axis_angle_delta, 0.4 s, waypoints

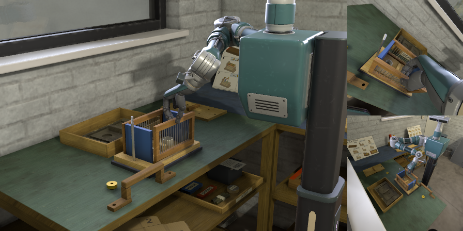R 393 -29 1009, 2 1 -100, 99 -11 2, 7, tips 15 36 124, 24 57 125, 6 58 125, -10 42 56, -22 42 51. Base. Camera -316 1100 1486, 50 -80 -33, -85 -53 -1

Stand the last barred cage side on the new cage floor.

position: 1.1 0.0 -0.1; rotation: -0.80 -0.26 -0.55 1.4; gripper: 0.0; thumb: 0.3 2.3 -0.9; index: -0.3 -1.3 -0.5; middle: -0.1 -1.1 -0.5; ring: 0.0 -0.1 0.1; little: 0.0 0.0 0.0
base: 0.0 0.0 0.0
